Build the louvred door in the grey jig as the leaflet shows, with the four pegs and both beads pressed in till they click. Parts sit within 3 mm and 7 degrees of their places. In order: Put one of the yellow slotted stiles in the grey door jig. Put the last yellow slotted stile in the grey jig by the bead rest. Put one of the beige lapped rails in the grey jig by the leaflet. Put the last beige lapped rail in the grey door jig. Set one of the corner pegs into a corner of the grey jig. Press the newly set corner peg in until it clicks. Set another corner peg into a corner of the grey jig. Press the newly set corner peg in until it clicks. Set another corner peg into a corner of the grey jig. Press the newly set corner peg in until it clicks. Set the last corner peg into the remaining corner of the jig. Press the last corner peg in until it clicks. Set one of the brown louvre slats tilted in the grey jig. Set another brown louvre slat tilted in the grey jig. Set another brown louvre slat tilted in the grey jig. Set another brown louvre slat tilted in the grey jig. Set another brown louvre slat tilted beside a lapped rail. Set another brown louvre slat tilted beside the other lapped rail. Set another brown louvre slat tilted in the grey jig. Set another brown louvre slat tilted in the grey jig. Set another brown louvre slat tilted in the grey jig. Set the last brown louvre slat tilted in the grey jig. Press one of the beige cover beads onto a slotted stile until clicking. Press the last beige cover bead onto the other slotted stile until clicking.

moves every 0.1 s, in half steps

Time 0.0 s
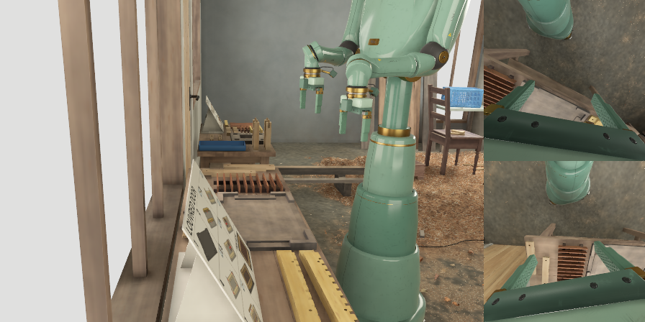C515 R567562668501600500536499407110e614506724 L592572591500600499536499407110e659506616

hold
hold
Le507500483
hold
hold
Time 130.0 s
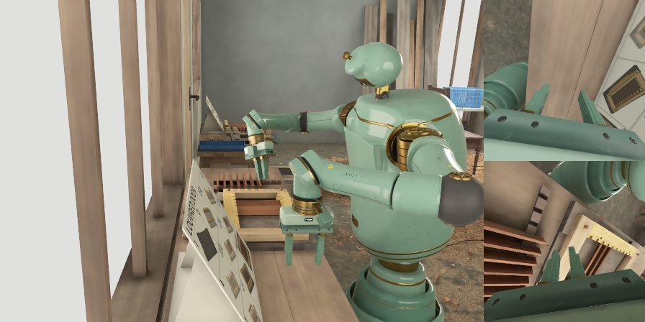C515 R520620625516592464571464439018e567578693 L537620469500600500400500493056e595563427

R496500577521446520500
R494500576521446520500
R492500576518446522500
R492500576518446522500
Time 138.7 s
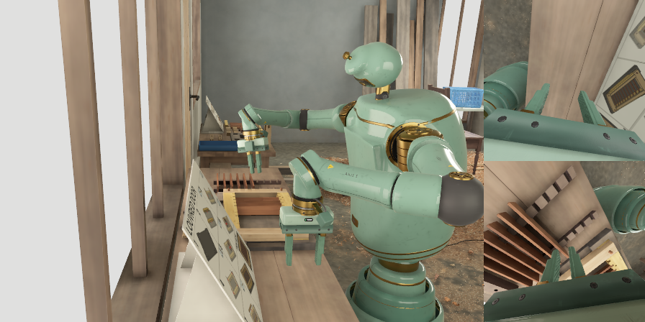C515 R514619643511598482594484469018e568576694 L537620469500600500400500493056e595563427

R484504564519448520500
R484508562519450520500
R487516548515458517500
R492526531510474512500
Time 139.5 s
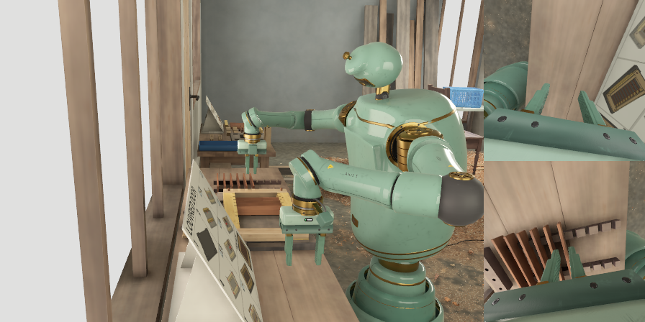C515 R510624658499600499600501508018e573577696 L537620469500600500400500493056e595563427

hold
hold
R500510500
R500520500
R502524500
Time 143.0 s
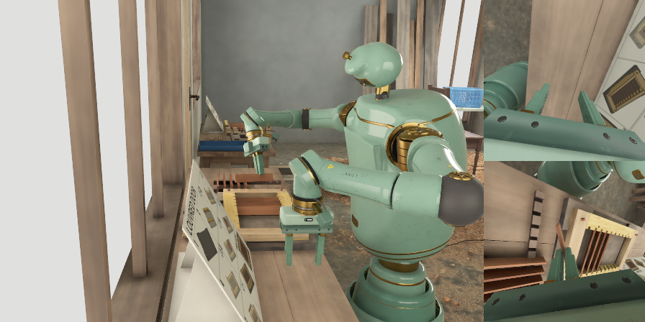C515 R518616626514586452546451426005e570575695 L537620469500600500400500493056e595563427

R510498447481552482500
R511502445481550482500
R508506447483546482500
R507514454488532488500
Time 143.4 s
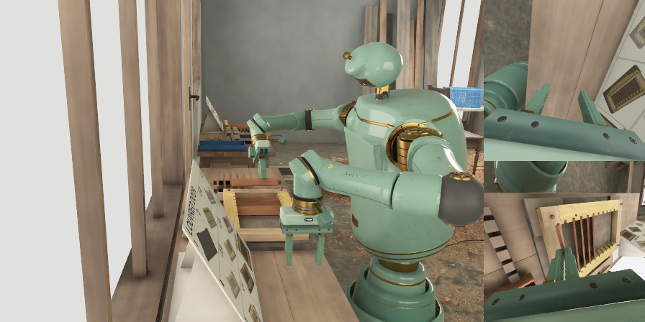C515 R520617614506578438511437423005e573576696 L537620469500600500400500493056e595563427

R504520466493516495500
R503514482
hold
hold
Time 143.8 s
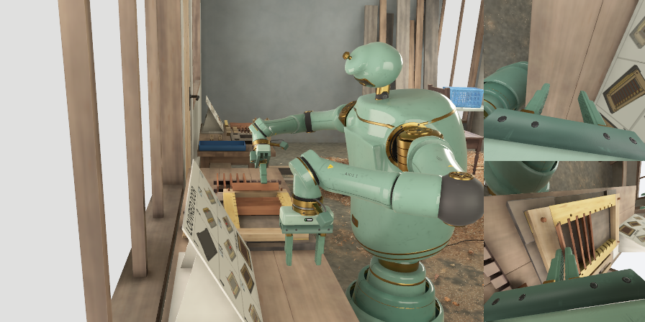C515 R520620611504576436507436424005e573578695 L537620469500600500400500493056e595563427

hold
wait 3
R501504496
R502508492500502500500
R502510490
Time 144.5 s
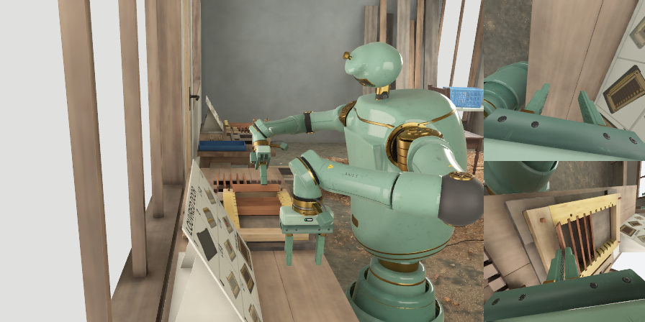C515 R520621610504576436507436424005e572579695 L537620469500600500400500493056e595563427

R502510490
R502510490
R502512492
R502510492
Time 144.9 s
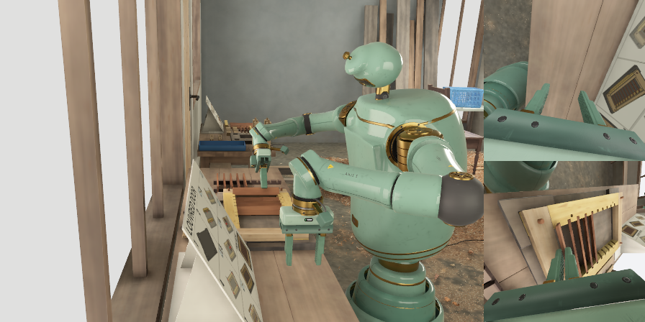C515 R521623608504576436507435424005e572580694 L537620469500600500400500493056e595563427

R502510492
R501506494
hold
hold
R500498498
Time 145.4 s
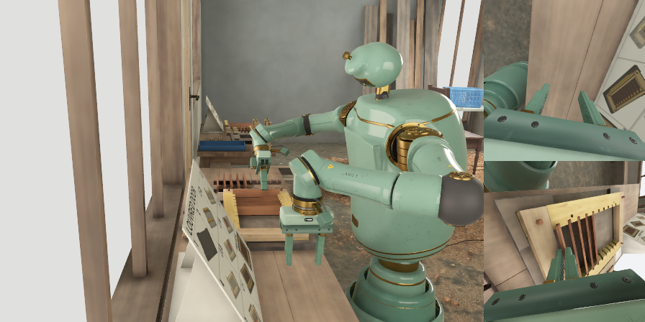C515 R521624607504576436507436424005e571581694 L537620469500600500400500493056e595563427

R501496496500500500514
R501496496500500500508
hold
hold
R500500502
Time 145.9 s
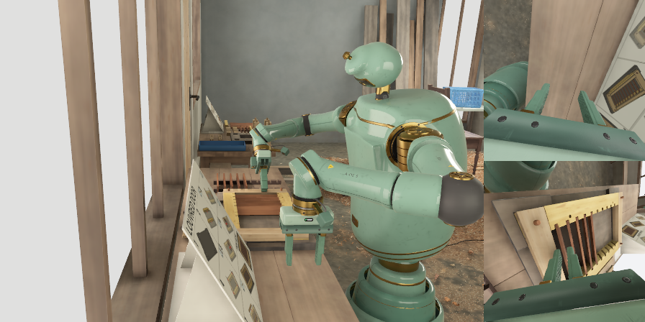C515 R521624606504576436507436424013e571581694 L537620469500600500400500493056e595563427

R498492512502498502500
R497482526503492505500
R492476541508478510500
R488480553512464512505
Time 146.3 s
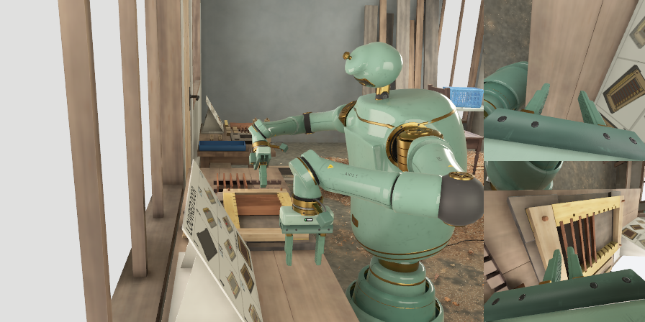C515 R520621612506579438515438423013e571579694 L537619469500600500400500493056e595563427

R485486556515456517500
R485492556517452518500
R483496556517450519500
R483500556517450519500
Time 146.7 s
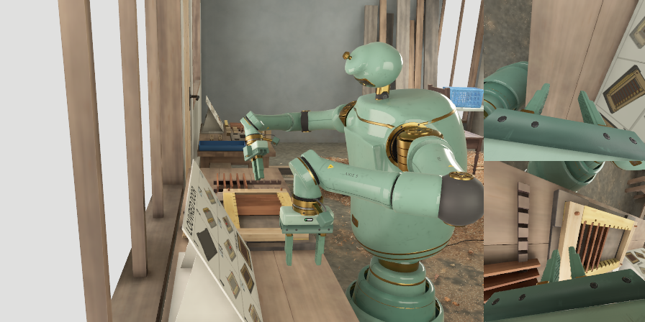C515 R516619624514586451548451427018e568577693 L537620469500600500400500493056e595563427

R482502553519448520500
R482502553519448520500
R482500553519448520500
R479500555519450520500
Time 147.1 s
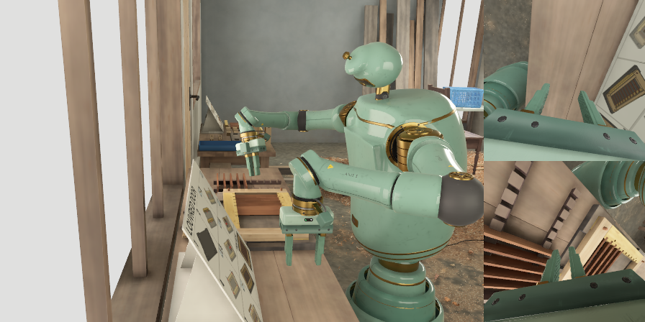C515 R512619635516594469578469446018e565577692 L537620469500600500400500493056e595563427

R477500555519450520500
R480500553519448520500
R480502553519448520500
R478504553517452519500
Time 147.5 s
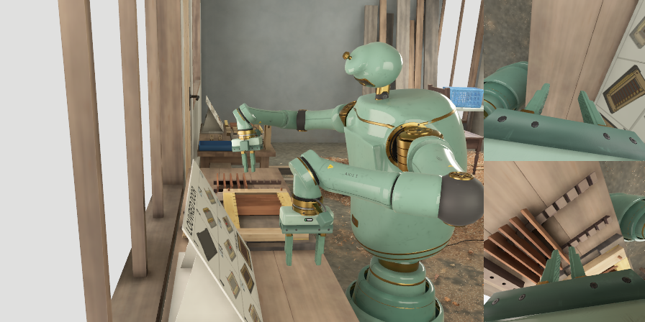C515 R508619647510599486596487477018e565576692 L537620469500600500400500493056e595563427

R478508551517454519500
R479514545517456518500
R486522530512468512500e510520500
R493526515505484507500
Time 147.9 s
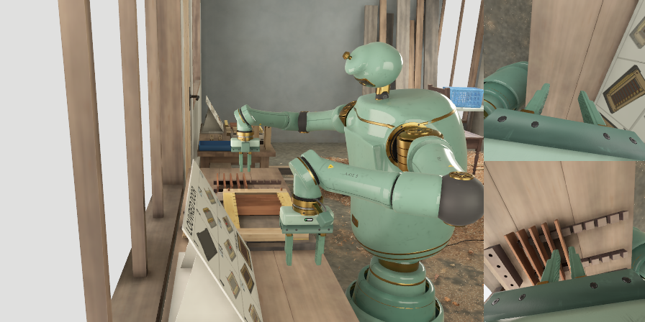C515 R503623656500600499600500506018e567579692 L537619469500600500400500493056e595563427

R499518506
R500506502
hold
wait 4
R502498498
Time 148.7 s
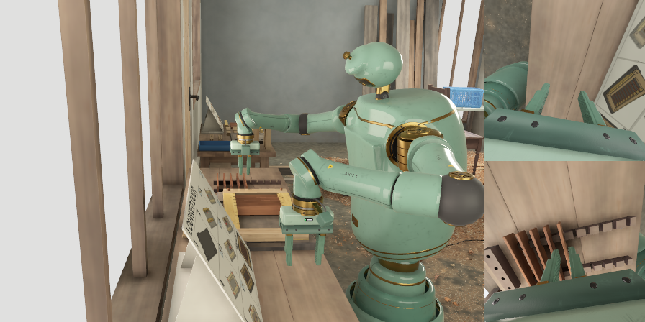C515 R503625657499600499600501508018e568580692 L537620469500600500400500493056e595563427

hold
hold
hold
R502510500502500500500
R502520498
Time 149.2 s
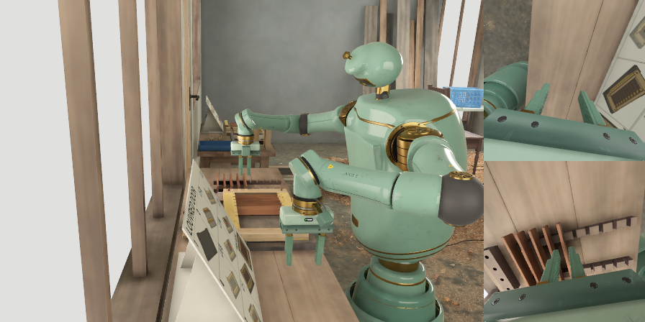C515 R503626657499600500600501508018e568580692 L537620469500600500400500493056e595563427

R502524498
R500520500
R500512500
hold
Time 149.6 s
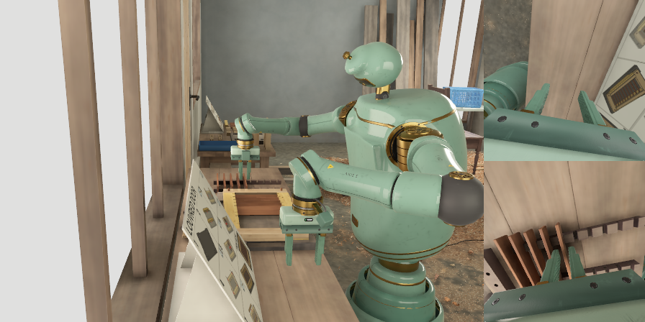C515 R503630657499600500600501508018e568582692 L537620469500600500400500493056e595563427

R502500500
hold
R502498500500500500482
hold
hold
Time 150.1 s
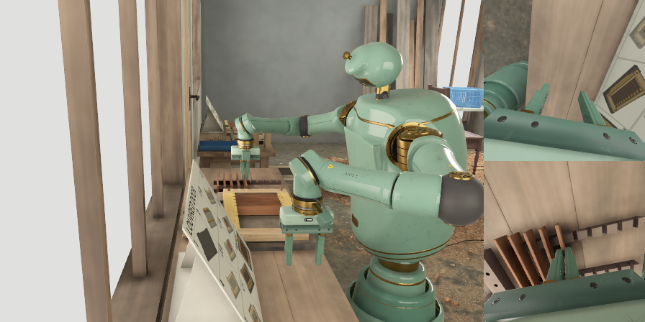C515 R503630657499600500600501508005e568582692 L537620469500600500400500493056e595563427

R500500500
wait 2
R502484500
R502466498
R506446481496508497500
